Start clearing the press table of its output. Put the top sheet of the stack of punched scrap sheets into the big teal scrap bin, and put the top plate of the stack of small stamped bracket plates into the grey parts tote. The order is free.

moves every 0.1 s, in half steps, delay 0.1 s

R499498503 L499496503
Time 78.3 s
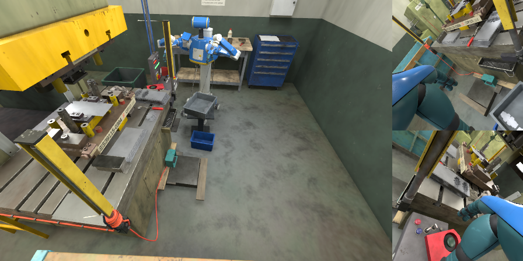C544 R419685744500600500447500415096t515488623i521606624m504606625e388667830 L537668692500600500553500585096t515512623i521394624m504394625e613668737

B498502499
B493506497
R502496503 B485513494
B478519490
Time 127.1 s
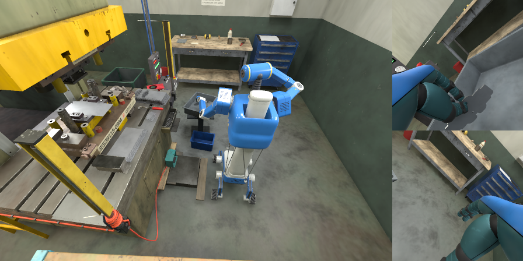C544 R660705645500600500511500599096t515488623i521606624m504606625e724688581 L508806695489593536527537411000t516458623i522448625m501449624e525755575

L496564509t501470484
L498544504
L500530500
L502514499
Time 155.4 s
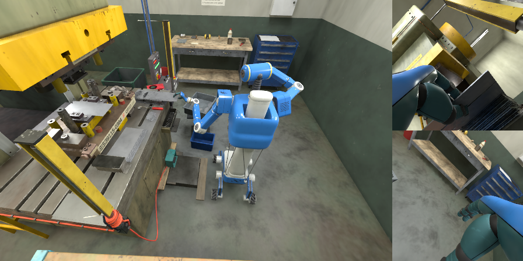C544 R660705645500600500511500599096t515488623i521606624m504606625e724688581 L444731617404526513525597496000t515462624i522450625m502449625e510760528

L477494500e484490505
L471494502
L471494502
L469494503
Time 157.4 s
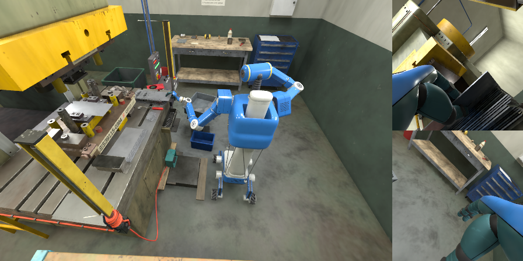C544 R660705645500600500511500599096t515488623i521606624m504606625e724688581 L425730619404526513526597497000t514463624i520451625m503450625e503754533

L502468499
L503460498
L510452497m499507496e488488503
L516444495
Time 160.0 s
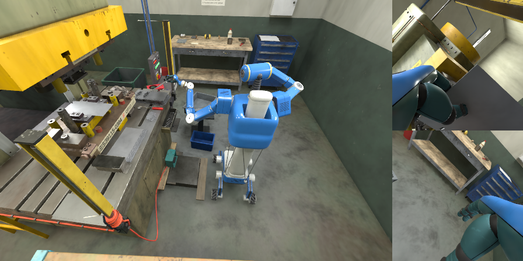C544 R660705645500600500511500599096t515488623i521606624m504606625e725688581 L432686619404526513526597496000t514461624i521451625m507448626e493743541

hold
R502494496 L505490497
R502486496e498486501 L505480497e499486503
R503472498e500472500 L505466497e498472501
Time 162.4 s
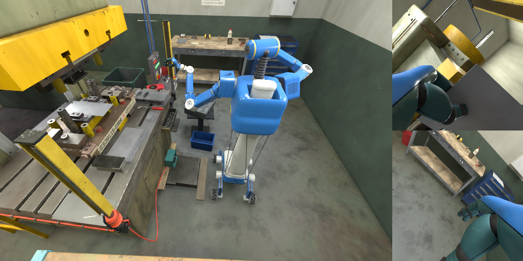C544 R660666645500600500511500599096t515488623i521606624m504606625e725648580 L432647619404526513526596496000t515462624i521451625m504448626e493704541

Lt509467483
hold
hold
Le484480489
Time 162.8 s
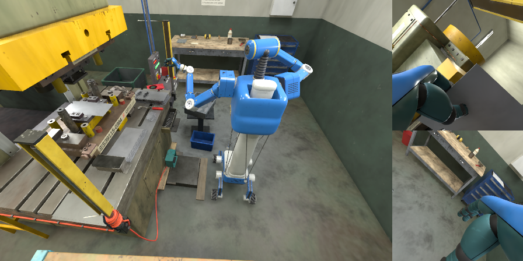C544 R660666645500600500511500599096t515488623i521606624m504606625e725648580 L432647619404526513526596496000t515462624i521451625m504448626e493704541

Le461452470
Le445424456
L503492493e444410454
Le451404462
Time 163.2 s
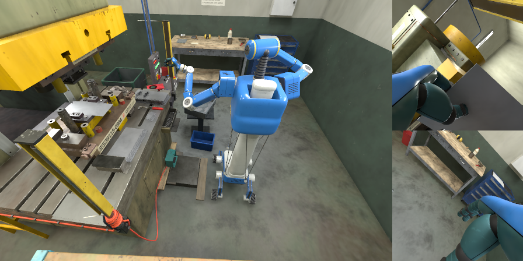C544 R660666645500600500511500599096t515488623i521606624m504606625e725648580 L432647619404526513526597496000t515462624i521451625m504448626e484692534

Le458402469
Le464398475
L504492495e471398483
Le477396488
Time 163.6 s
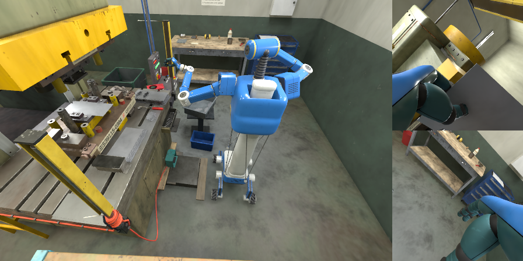C544 R659666645500600500511500599096t515488623i521606624m504606625e725648580 L432647619404526513526597496000t515462624i521451625m504448626e478678529

L504492495e484410493
Le492442502
R503496498
hold
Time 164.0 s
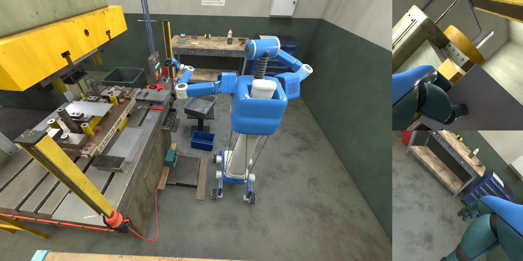C544 R660666645500600500511500599096t515488623i521606624m504606625e725648580 L432647619404526513526597496000t515462624i521451625m504448626e475661527

hold
hold
hold
B496498506
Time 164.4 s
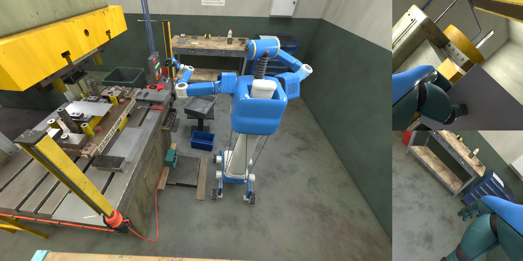C544 R659666645500600500511500599096t515488623i521606624m504606625e725648580 L432647619404526513526596496000t515462624i521451625m504448626e475661527

B490493515
B483486526
B476481537
B468476547
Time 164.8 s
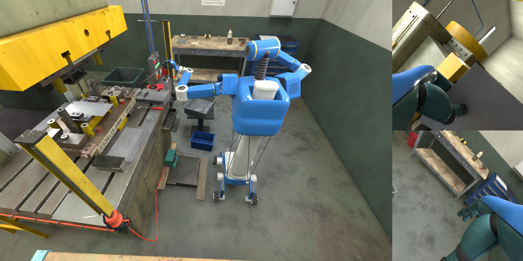C544 R653666642501600499504501600096t515488623i521606624m504606625e724648581 L429648600404527506527596498000t515462624i521451625m504448626e478661511

B463471556
B458466564
Lt509467483m501514491 B454463571
B451460576
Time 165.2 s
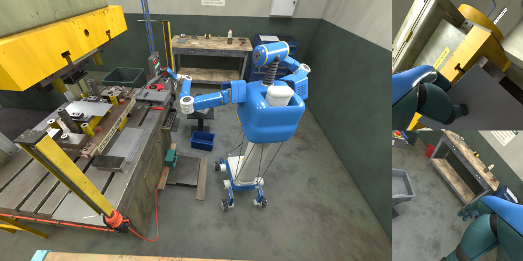C544 R643666631500600500489500599096t515488623i521606624m504606625e722648582 L428647555404526491526596502000t515462624i521451625m504448626e487661481

R507496496 B449458580
B448456582
B448456582
B448457581
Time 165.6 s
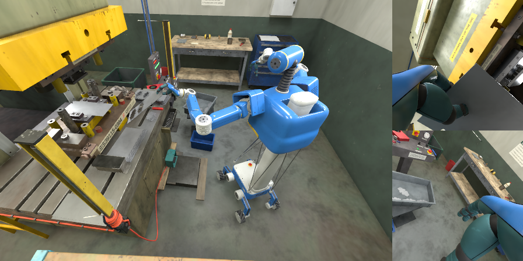C544 R629666610501600500463500593096t515488623i521606624m504606625e718648584 L441647480410526466525596509000t515462624i521451625m504448625e522661420

B450459578
B452461574
B457464568
B460468562
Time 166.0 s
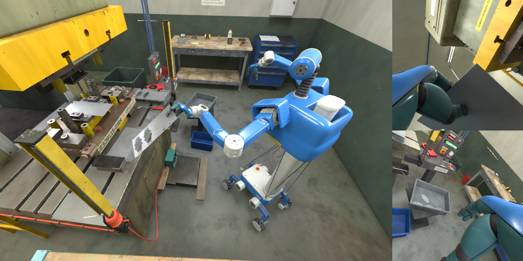C544 R622666591500600500444500583096t515488623i521606624m504606625e713649585 L467647423419526448522596514000t515462624i521451625m504449625e558661382

L504494502500498504500 B466473552
B471478544
L499496503499500503500 B478483534
B486489522
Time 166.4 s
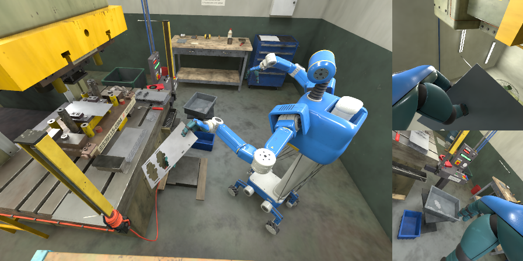C544 R620666580500600500434500575096t515488623i521606624m504606625e711648585 L487646394426526438519597517000t515462624i521451625m504449625e579661367

B493494511
B499501506
B503510509
B505519517
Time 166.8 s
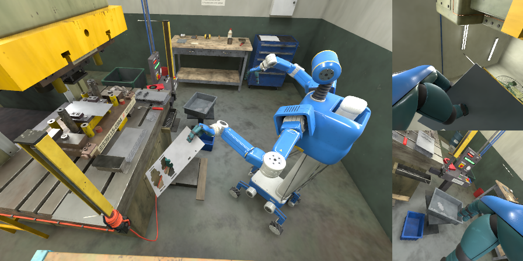C544 R618666578500600500431500573096t515488623i521606624m504606625e709648585 L492646387428526435519597518000t515462624i521451625m504449625e588661361

B507527526
B508535534
B510543542
B512550549
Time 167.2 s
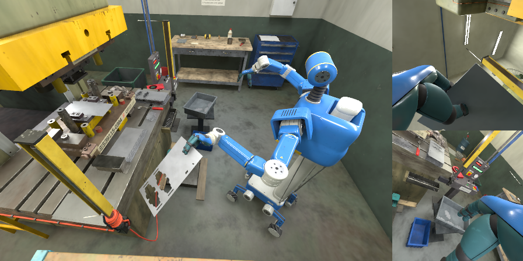C544 R597666565500600500425500567096t515488623i521606624m504606625e690648581 L487646365434526430517597519000t515462624i521451625m504449625e585661348

B513556556
B513561561
B514566565
B514568567
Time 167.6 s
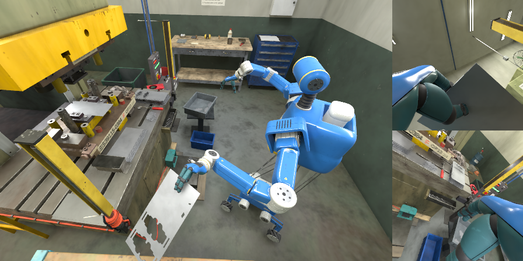C544 R553666530500600500414500551096t515488623i521606624m504606625e638648561 L482646312449526418514597522000t515462624i521451625m504449625e583661312

B514570569
B514570570
B515571571
B514568568
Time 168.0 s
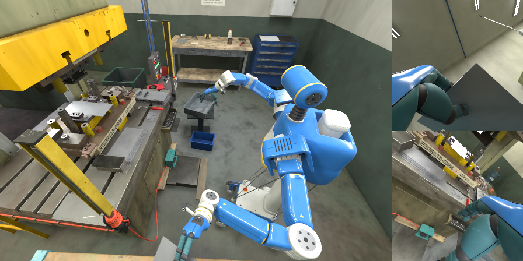C544 R514666482500600500405500532096t515488623i521606624m504606625e591648532 L490647255466526409509597525000t515462624i521451625m504449625e589661276

B514565565
B513562562
B512557557
B511551550
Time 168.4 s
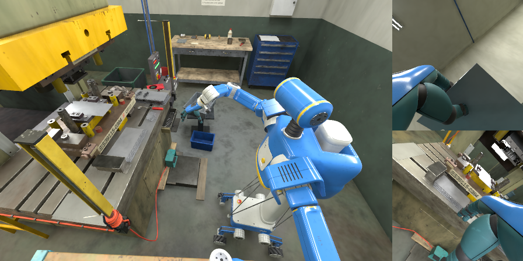C544 R491666440501600501401500517096t515488623i521606624m504606625e563648506 L504647212481526405505596526000t515462624i521451625m504449625e596661253

B510545545
B509537537
B507528528
B505520520
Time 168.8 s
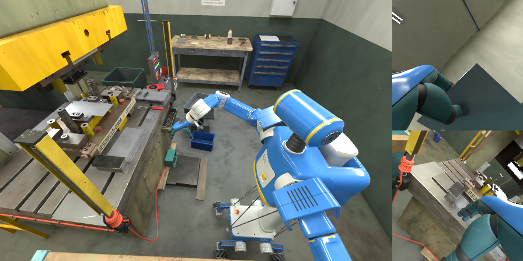C544 R477666404500600501400500504096t515488623i521606624m504606625e538648475 L520648179494527404501596527000t515462624i521451625m504449625e608661229

Lt510468483 B503512512
hold
hold
hold
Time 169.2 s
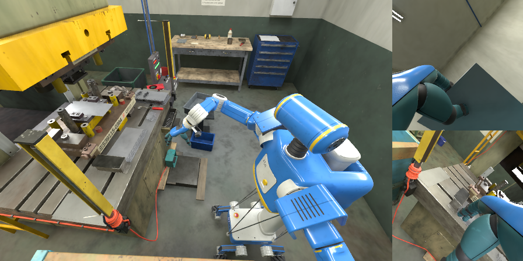C544 R476666399500600500400500502096t515488623i521606624m504606625e535649471 L523647175496526404501597526000t516462624i521451625m504449625e610661226

hold
hold
hold
hold
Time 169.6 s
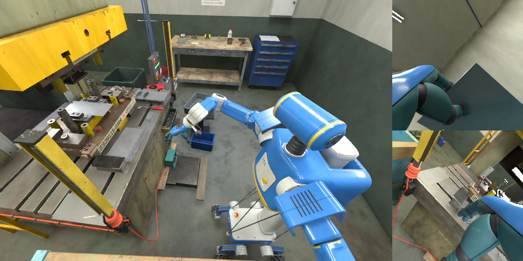C544 R476666399500600500400500502096t515488623i521606624m504606625e534648470 L523646176496526404501597526000t516462624i521451625m504449625e610661226

L505494504497500499500
hold
hold
hold
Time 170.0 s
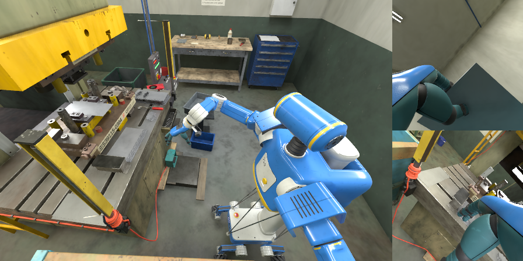C544 R476666399500600500400500502096t515488623i521606624m504606625e534648470 L523647175496526404501597526000t516462624i521451625m504449625e610661226

L502522496510508497500
L500550488522516494500
L500568481530522491500e534528510
L500566481531522493500e534522510
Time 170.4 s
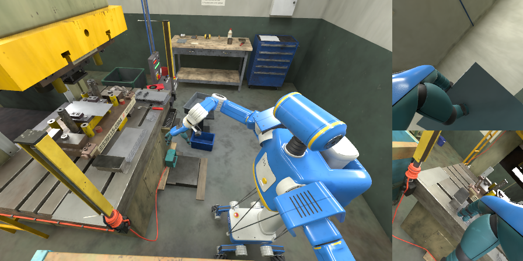C544 R476666399500600500400500502096t515488623i521606624m504606625e534648470 L523654174491536407506593535000t516462624i521451625m504449625e613664227

L500568481531522493500e530520510
L499568482531522493500e530518510
L499566482530522491500e527514509
L499566482530522491500e521510508
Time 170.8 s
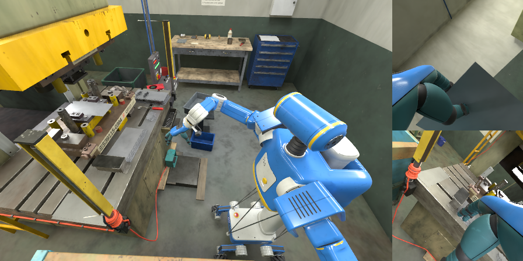C544 R476666399500600500400500502096t515488623i521606624m504606625e534648470 L521669170481556419518583553000t517462624i521451625m504450625e619668229

L499568482530522491500e520504506
L500568484531522493500e516496504
L499570487533522492500t508468484i497523487m501513491
L498570489533520492500
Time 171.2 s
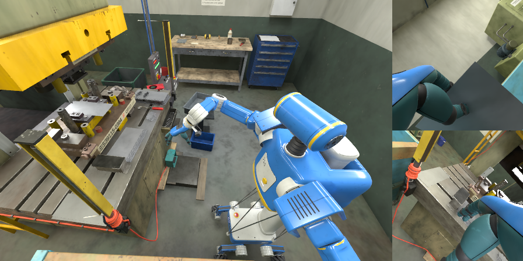C544 R476666399500600500400500502096t515488623i521606624m504606625e534649470 L520685166474573437531568566000t517462624i521451625m504450625e623669230

L498574492531514490500
L496576498529508487500e480482491
L494576501528504485500e472480489
L495578503528502485500e464480487
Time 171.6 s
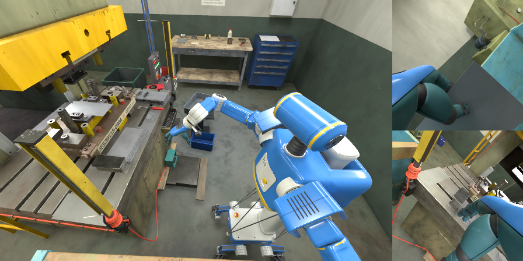C544 R476666399500600500400500502096t515488623i521606624m504606625e534648470 L519704165478588458543547577000t518462624i521450625m503451623e621666229

L497582507528500485500t506468484i497525486m502510494
L496584509528500485500
L496584509530500484500
L496582509530500484500
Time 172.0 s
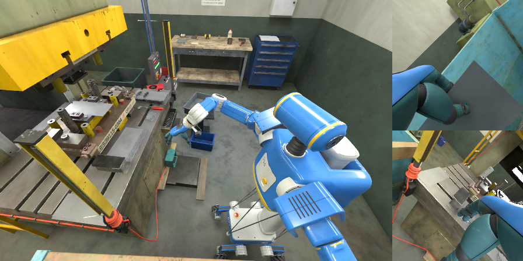C544 R476666399500600500400500502096t515488623i521606624m504606625e534649470 L518720166486596474547529583000t518462624i521450625m502453623e616665227

L496584509528500485500
L496578509527498486500
L498550508518500491500t504468484
hold
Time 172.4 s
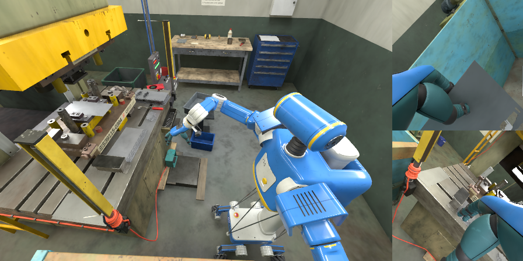C544 R476666399500600500400500502096t515488623i521606624m504606625e534649470 L517738168497600494548507587000t518462624i521450625m503453622e605670227

hold
hold
L502490503500500500500t503468484
hold
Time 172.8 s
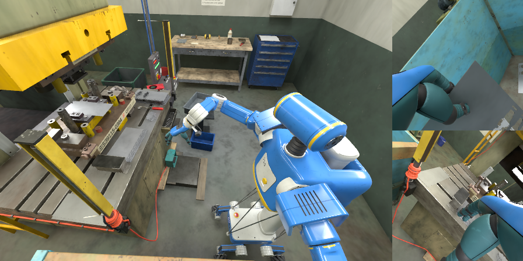C544 R476666399500600500400500502096t515488623i521606624m504606625e534649470 L517738168497600494549506587000t518462624i521450625m503453622e605670227

hold
hold
L487522510500494500500t502468484i497526485m502507496
L468554517500490500500
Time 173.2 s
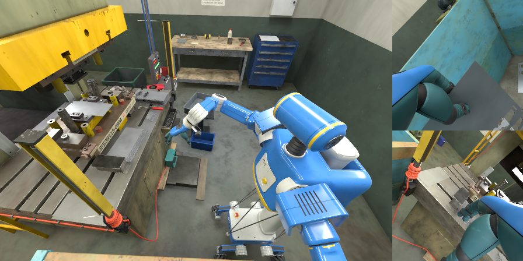C544 R476666399500600500400500502096t515488623i521606624m504606625e534649470 L516740168497600495548506588000t518462624i521450625m503453622e603671227

L455576523500488500500
L450576521500488500500
L452576522500488500500
L455574523498488501500
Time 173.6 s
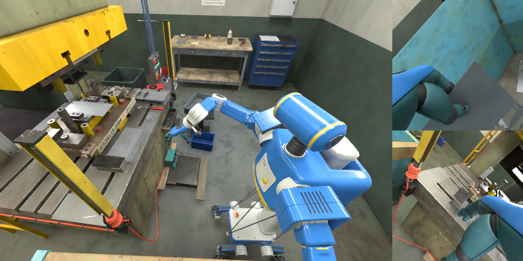C544 R476666399500600500400500502096t515488623i521606624m504606625e534649470 L508754171498600495541505591000t518462624i521450625m502453623e595682230

L459570521498486501500
L463566520498488501500t501468484
L470560516498492501500
L478556514
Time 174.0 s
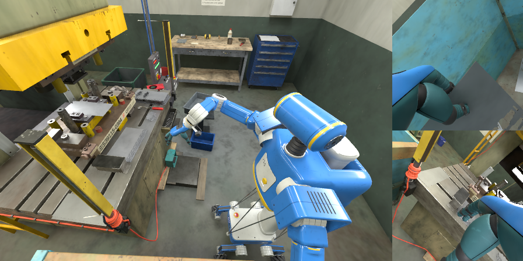C544 R476666399500600500400500502096t515488623i521606624m504606625e534649470 L499771175498600495533506594000t517462624i521450625m502453623e578695239

L485550509
L489546509
L491544505
L493538507
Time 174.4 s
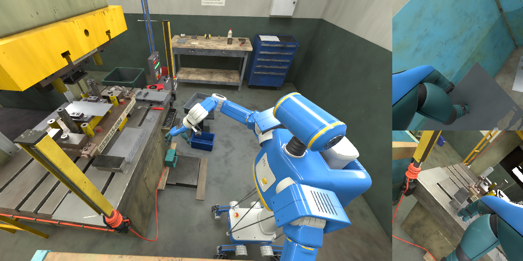C544 R476666399500600500400500502096t515488623i521606624m504606625e534648470 L496781176498600494533506594000t517462624i521450625m502453623e571699243

L494524506t501468484i497527484
hold
hold
hold
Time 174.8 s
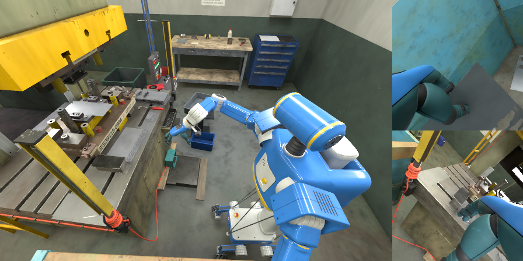C544 R476666399500600500400500502096t515488623i521606624m504606625e534648470 L495786177498600494533506594000t517462624i521450625m502453623e563700248

hold
Lt500467484
hold
hold
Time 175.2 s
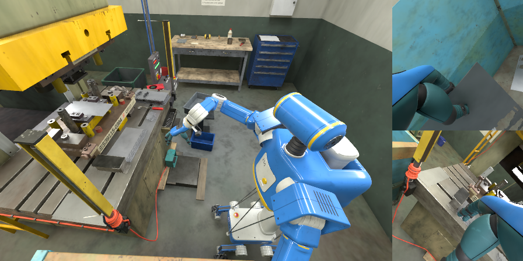C544 R476666399500600500400500502096t515488623i521606624m504606625e534648470 L495786176498600494533506594000t516462624i521451625m502452623e563700248

hold
L504492502t500474489i498520489m502507496
Lt500491497i499507497m501502499
Lt500501500i500499500m500499500
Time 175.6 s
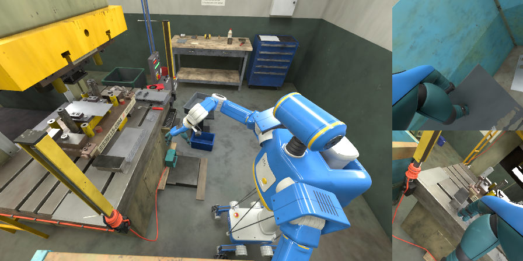C544 R476666399500600500400500502096t515488623i521606624m504606625e534648470 L495786176498600494533506594000t516463624i521451625m502452623e563700248

Lt500503500i500496500m499497500
Lt500504499i500494500m499495499
Lt500513499i500482500m500485500
Lt500508500i500485500m501485501
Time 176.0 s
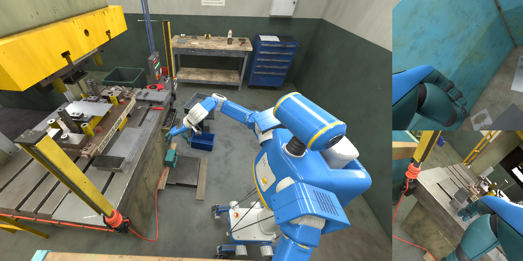C544 R476666400500600500400500502096t515488623i521606624m504606625e534648470 L495785176498600494533506594009t516469624i521443625m501445623e563700248

Lm501488502
Li500497500m502494501
Lm502498501
hold
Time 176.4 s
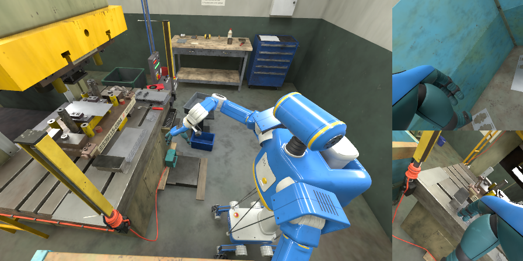C544 R476666399500600500400500502096t515488623i521606624m504606625e534648470 L495786176498600494533506594026t516474624i521433625m503433625e563700248

hold
hold
hold
L501496502
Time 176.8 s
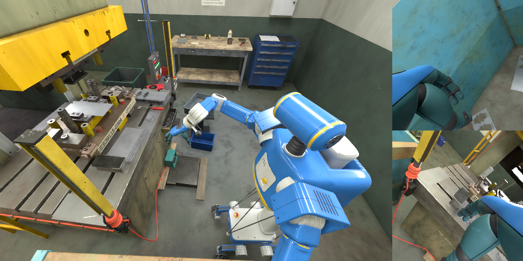C544 R476666399500600500400500502096t515488623i521606624m504606625e534648470 L495786177498600494533506594026t516474624i521433625m504433625e563700248

hold
L501496502
hold
hold
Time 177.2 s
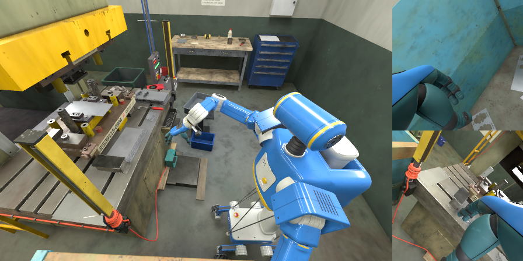C544 R476666399500600500400500502096t515488623i521606624m504606625e534648470 L495786176498600494533506594026t516474624i521433625m504433625e563700248

L501456497497500502500t499506500i500493500m500493500
L500416496495500503500t499518500i500481500m500482500e565478453
L501388490492500502500t500529500i500471500m500470500e570464446
L500386493494500501500t500529500i500474501m500474501e552456454
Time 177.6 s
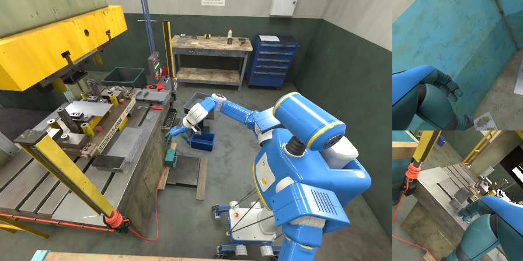C544 R476666399500600500400500502096t515488623i521606624m504606625e534648470 L494774175497600491533510594058t515489625i521415626m504416626e572696241

L499384494492500502500m500480499
L496384493493500504500t500510499i500492499m500490499
L498386492492500502500
L499384491492500502500
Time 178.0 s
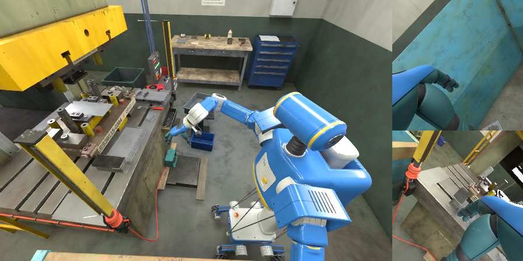C544 R476666399500600500400500502096t515488623i521606624m504606625e534648470 L494755173495599486532515593096t515509624i521399626m504397625e579690236

L501382495490500503500
L502384496487500506500
L501384497484500505500
L499384498483500506500e516446481
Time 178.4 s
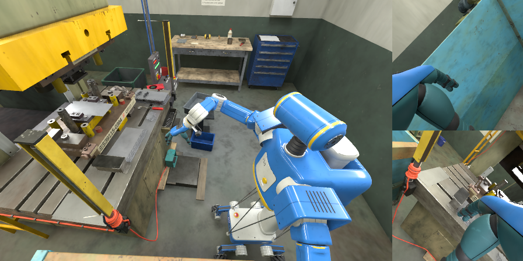C544 R476666399500600500400500502096t515488623i521606624m504606625e534648470 L493730172492597477532524592096t515510624i521399626m504396625e586679230

L499386498483500506500
L502386499483500506500
L502386499483500506500
L502384499481500507500
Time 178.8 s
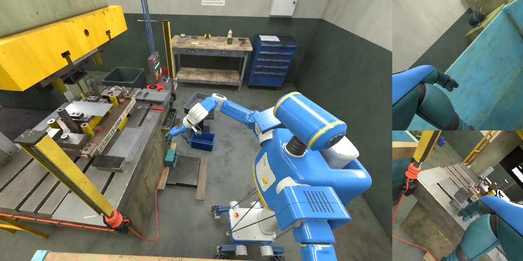C544 R476666399500600500400500502096t515488623i521606624m504606625e534648470 L493709170488593466531536588096t515510624i521399626m504396625e589668227

L500384500481500507500
L503390501483500506500e503450493
L503424501488500503500e502462496
L503464501
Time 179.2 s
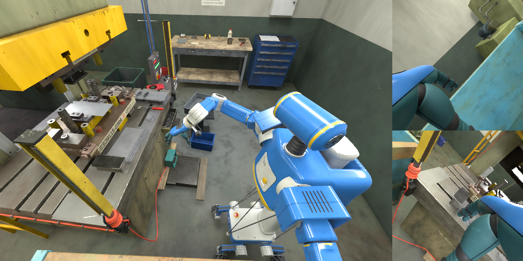C544 R476666399500600500400500502096t515488623i521606624m504606625e534648470 L493689170484588456529547584096t515510624i521399626m504396625e591659225

hold
hold
hold
hold
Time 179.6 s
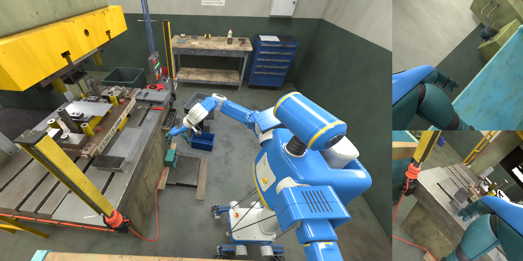C544 R476666399500600500400500502096t515488623i521606624m504606625e534648470 L492689170485588456529547583096t515510624i521399626m504396625e591659225

hold
hold
hold
hold
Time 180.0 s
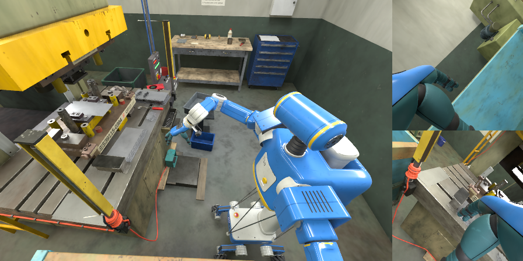C544 R476666399500600500400500502096t515488623i521606624m504606625e534648470 L493688170485588456529547583096t515510624i521399626m504396625e591659225

hold
hold
hold
hold
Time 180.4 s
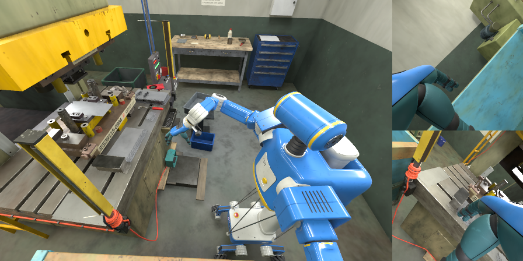C544 R476666399500600500400500502096t515488623i521606624m504606625e534648470 L493689170485588456529547583096t515510624i521399626m504396625e591659225

done
